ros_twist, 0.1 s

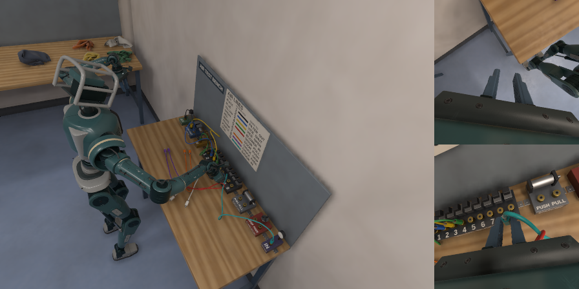R 593 -427 152, 65 -2 -76, -10 -99 -5, 16. L 312 415 283, 19 -22 -96, -73 -68 1, 27. Base. Camera -53 -1132 1344, 44 56 -70, 85 -51 13

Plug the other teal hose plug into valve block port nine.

right_twist: {linear: {x: 0.124, y: -0.003, z: -0.061}, angular: {x: -0.08, y: -0.06, z: 0.02}}
right_gripper: {position: 0.000}
left_twist: {linear: {x: 0.000, y: 0.000, z: 0.000}, angular: {x: 0.00, y: 0.00, z: 0.00}}
left_gripper: {position: 0.027}
cmd_vel: {linear: {x: 0.000, y: 0.000}, angular: {z: 0.00}}
